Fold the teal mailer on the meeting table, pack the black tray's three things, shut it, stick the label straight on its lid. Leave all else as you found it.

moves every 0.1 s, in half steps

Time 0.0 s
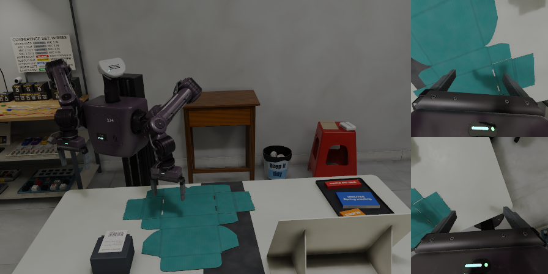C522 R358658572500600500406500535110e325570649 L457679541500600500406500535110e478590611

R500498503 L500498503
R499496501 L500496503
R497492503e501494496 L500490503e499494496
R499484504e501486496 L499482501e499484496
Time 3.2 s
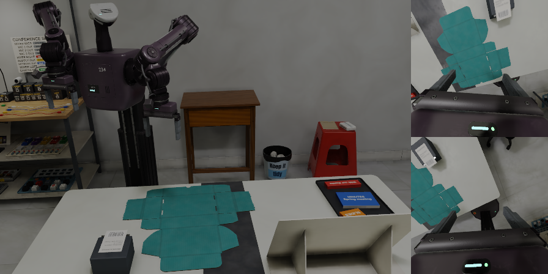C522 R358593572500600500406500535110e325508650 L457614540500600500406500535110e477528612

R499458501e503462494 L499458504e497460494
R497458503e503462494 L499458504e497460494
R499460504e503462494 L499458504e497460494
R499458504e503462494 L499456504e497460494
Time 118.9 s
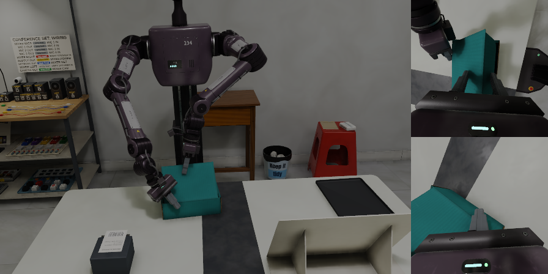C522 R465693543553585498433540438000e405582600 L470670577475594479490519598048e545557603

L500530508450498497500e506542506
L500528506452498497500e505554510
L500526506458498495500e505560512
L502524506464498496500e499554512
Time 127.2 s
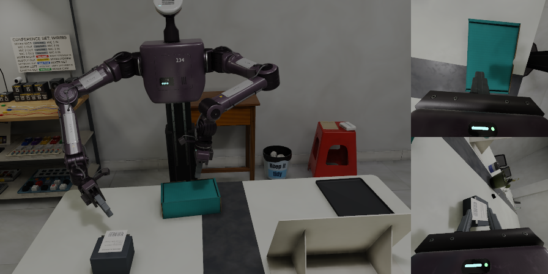C522 R406678512566538435502413450034e350592605 L484669562479598498489500599000e560576598

R528552462500502500500
R524528471
R520510473
R516500475500500500466
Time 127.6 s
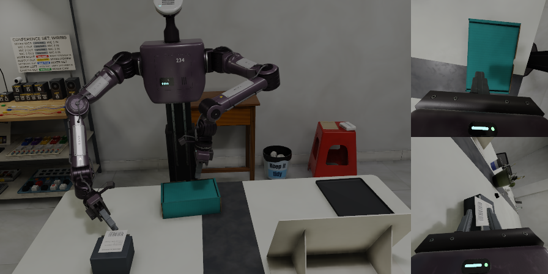C522 R411687504566538435501413450034e360601600 L485669562479598498489500599000e560576598

R509496485
R504494494
hold
hold
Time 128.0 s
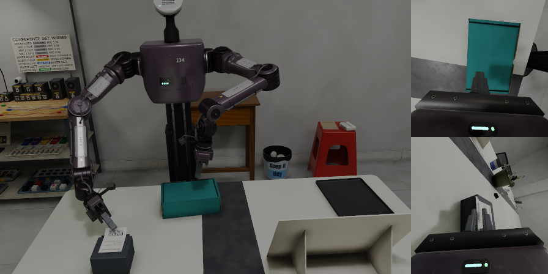C522 R413686502566538435501413450004e362602599 L485669562479598498489500599000e560576598

R500496502
hold
hold
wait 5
R500490508
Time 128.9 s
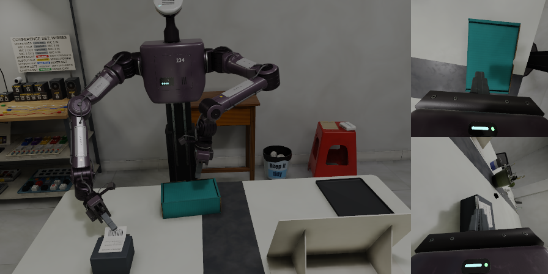C522 R413686501566538435501413450000e362602599 L485669562479598498489500599000e560576598

R499480514
R499468522
R499452524
R500446532e461450510
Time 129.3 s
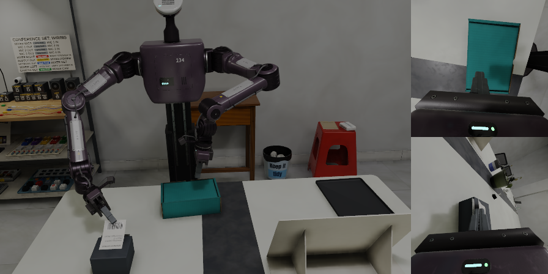C522 R412679505566538435501413450000e355595601 L484669562479598498489500599000e560576598

R504442540e459446516
R510442563 L504498502
R523448586e447464551 L506498502
R548466599496498500500 L508498504
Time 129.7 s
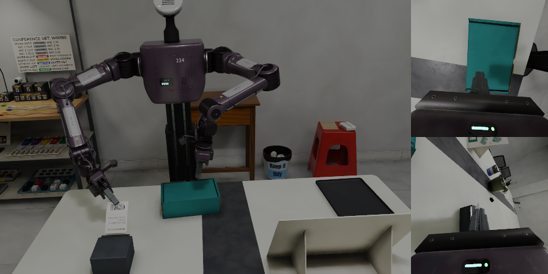C522 R414668518565539435501414450000e344584609 L485669562479598498489500599000e560576598

R572484603492496500500 L508498504
R586500601490496499500 L508500500
R590508598488496499500 L510502501
R590510598488496499500 L510500503
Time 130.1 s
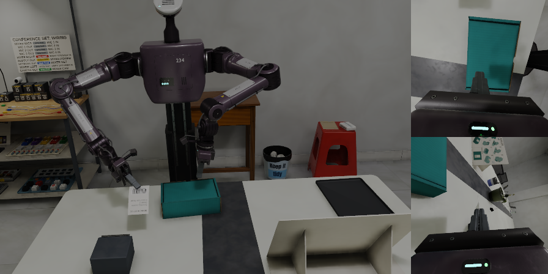C522 R432667540567534434502410456000e342587613 L486669562479598498489500599000e561576599

R590510598486496497500 L508498502
R590508598486496497500 L506498502
R588508598486496499500 L506500504
R588508598486496499500 L508500504
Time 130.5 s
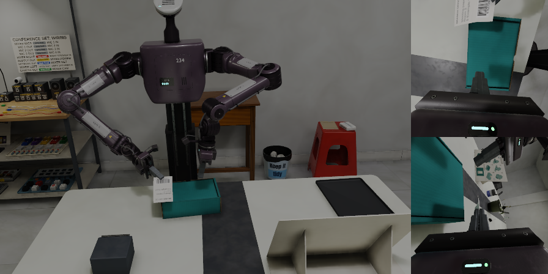C522 R451669562569526433503406466000e349600611 L488669562479598498489500599000e562576600

R586510595488496499500 L508500502
R571508578488496499500 L506498502
R553504559488496499500 L504498502
R528502532492498500500
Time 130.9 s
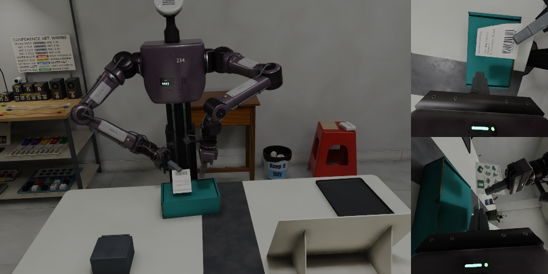C522 R467671579571520433503403475000e359614612 L489669562479598498489500599000e563576600

R507500510
hold
hold
hold
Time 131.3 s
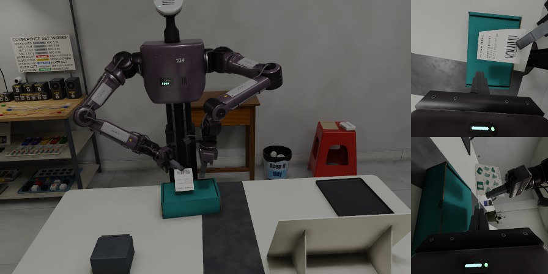C522 R468671580571519433503403476000e360615613 L489669562479598498489500599000e563576600

hold
R500500502
hold
R500500500
hold
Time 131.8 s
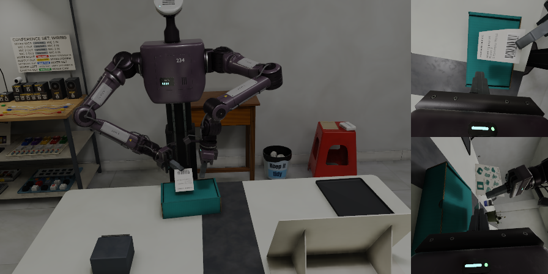C522 R468671580572519433503403476000e360615613 L489669562479598498489500599000e563576600

R500500502
hold
R502510502 L488504499
R504532504498502500500 L464516496
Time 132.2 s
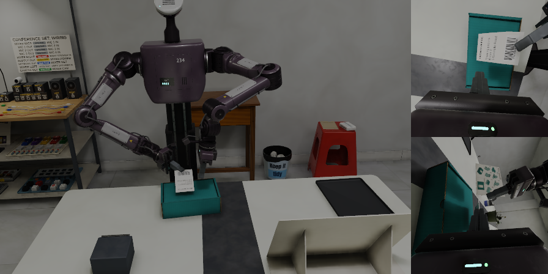C522 R468672580572519433503403476000e361616613 L488670562479598498489500599000e562577600

R504544504500504498500 L448526495
R500542502 L442532495
R498534502504500500500 L446540495498502500500
R500526502514500503500e504496492 L452548497
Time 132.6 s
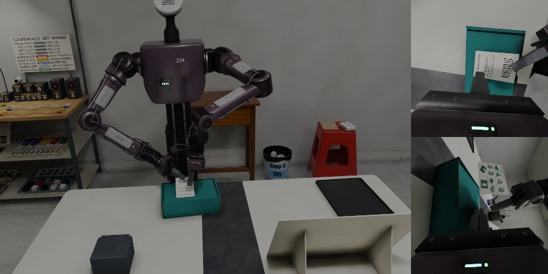C522 R469682580571521432502404473000e364621615 L475679560479598498490500599000e552582594

R502518502520500503500 L468548498
R502512502522500503500 L484542499
R500506502518500503500 L496532502
L500522502e490506497
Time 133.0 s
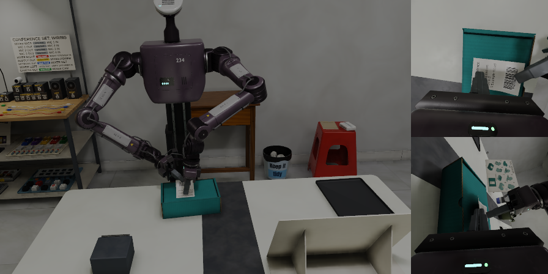C522 R469684580570531436504408460000e363618613 L471687560479598498490500599000e546587592

R500498502502500500512 L502514502
L500512500
R500496502 L500512502
R500494502
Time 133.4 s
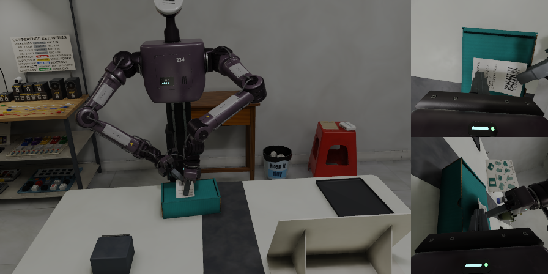C522 R469684580570531436504409460007e363617613 L472688560479598497490500599000e545587592

R500492504
R499494510
R493496520
R484496537
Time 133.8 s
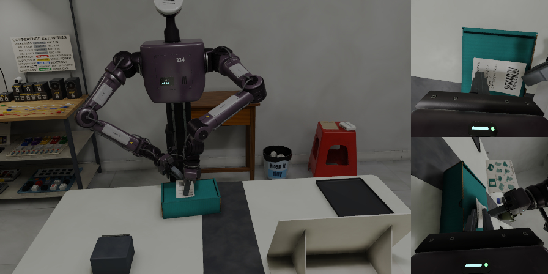C522 R468683583570531436504409459012e361617613 L472688560479598497490500599000e545587592

R465488544500500500528
R441474541
R420460527e430452538 L500506504
R411452517e417434551 L500492508
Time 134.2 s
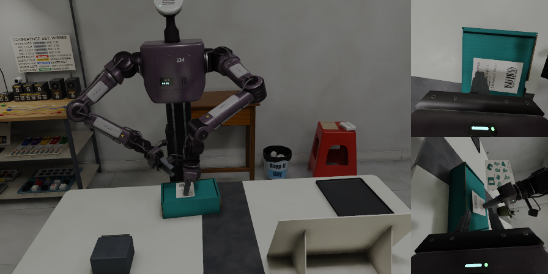C522 R453676591570532436504409459040e351611620 L472688560479598498490500599000e545587592

R405448508e420420559 L498486528
R406446504 L495490558
R418452503e444412557 L496502560
R436462502e461428550 L498510532
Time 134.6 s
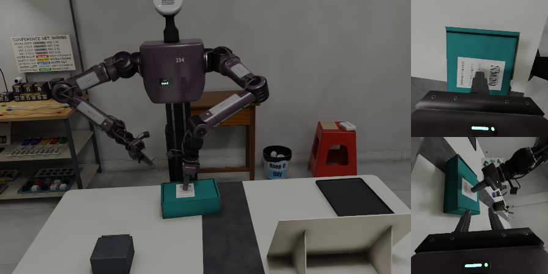C522 R434666592570532436504409459040e335592633 L470687570479598497490501599000e548588594

R458476499 L502512506
R484490497 L502514500
L502512500
hold
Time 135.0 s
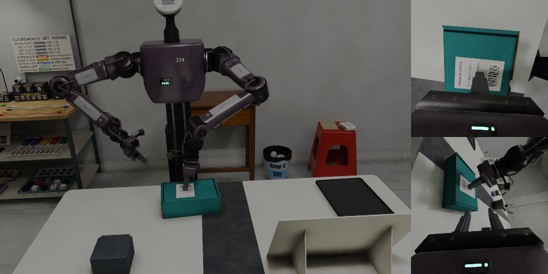C522 R430663591570532436504409459040e332585637 L470689570479598497490500599000e548589594

hold
hold
L502506502
L502492506
L500486526
